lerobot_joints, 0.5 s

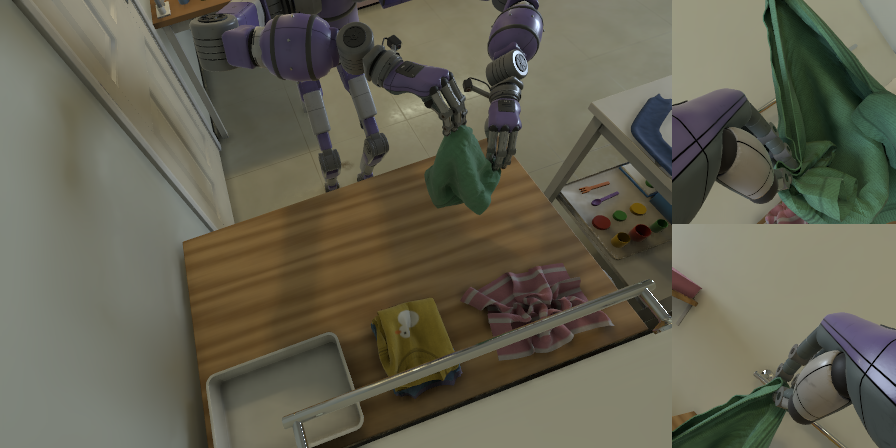R joints 144 29 -100 92 38 -33 74, 685 42 363, 58 34 -74, 64 37 67, 0, tips 16 48 121, 22 59 126, 3 54 125, -13 50 122. L joints 111 57 -85 96 36 -12 48, 684 163 186, 56 -32 -77, -66 39 -64, 0, tips 11 -44 122, 20 -54 125, 4 -59 126, -13 -54 122. Torso joints 329. Base. Camera 1103 -258 872, -50 6 -86, 31 94 -11
{"right_j1.pos": 144.0, "right_j2.pos": 28.7, "right_j3.pos": -100.2, "right_j4.pos": 92.3, "right_j5.pos": 38.0, "right_j6.pos": -33.1, "right_j7.pos": 73.7, "right_grip.pos": 0, "right_thumb_x.pos": 16.2, "right_thumb_y.pos": 48.1, "right_thumb_z.pos": 120.8, "right_index_x.pos": 22.0, "right_index_y.pos": 59.0, "right_index_z.pos": 126.4, "right_middle_x.pos": 2.8, "right_middle_y.pos": 54.3, "right_middle_z.pos": 124.6, "right_ring_x.pos": -12.7, "right_ring_y.pos": 50.0, "right_ring_z.pos": 122.0, "left_j1.pos": 110.8, "left_j2.pos": 56.9, "left_j3.pos": -85.0, "left_j4.pos": 96.2, "left_j5.pos": 36.0, "left_j6.pos": -12.5, "left_j7.pos": 48.1, "left_grip.pos": 0, "left_thumb_x.pos": 10.8, "left_thumb_y.pos": -44.5, "left_thumb_z.pos": 121.6, "left_index_x.pos": 20.2, "left_index_y.pos": -53.9, "left_index_z.pos": 124.9, "left_middle_x.pos": 3.7, "left_middle_y.pos": -58.6, "left_middle_z.pos": 125.9, "left_ring_x.pos": -12.6, "left_ring_y.pos": -53.6, "left_ring_z.pos": 122.0, "t1.pos": 329.3, "forward.pos": 0.0, "left.pos": 0.0, "turn_left.pos": 0.0}

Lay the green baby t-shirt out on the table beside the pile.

{"right_j1.pos": 144.0, "right_j2.pos": 28.7, "right_j3.pos": -100.2, "right_j4.pos": 92.4, "right_j5.pos": 38.0, "right_j6.pos": -33.2, "right_j7.pos": 73.7, "right_grip.pos": 0, "right_thumb_x.pos": 19.4, "right_thumb_y.pos": 69.4, "right_thumb_z.pos": 109.5, "right_index_x.pos": 19.6, "right_index_y.pos": 36.5, "right_index_z.pos": 116.6, "right_middle_x.pos": 4.4, "right_middle_y.pos": 46.2, "right_middle_z.pos": 120.3, "right_ring_x.pos": -12.7, "right_ring_y.pos": 49.9, "right_ring_z.pos": 122.0, "left_j1.pos": 110.4, "left_j2.pos": 56.9, "left_j3.pos": -84.7, "left_j4.pos": 96.1, "left_j5.pos": 35.9, "left_j6.pos": -12.2, "left_j7.pos": 48.3, "left_grip.pos": 43, "left_thumb_x.pos": 15.5, "left_thumb_y.pos": -18.1, "left_thumb_z.pos": 124.6, "left_index_x.pos": 21.2, "left_index_y.pos": -74.6, "left_index_z.pos": 125.6, "left_middle_x.pos": 4.0, "left_middle_y.pos": -74.3, "left_middle_z.pos": 125.2, "left_ring_x.pos": -12.6, "left_ring_y.pos": -75.2, "left_ring_z.pos": 121.6, "t1.pos": 329.3, "forward.pos": 0.0, "left.pos": 0.0, "turn_left.pos": 0.0}
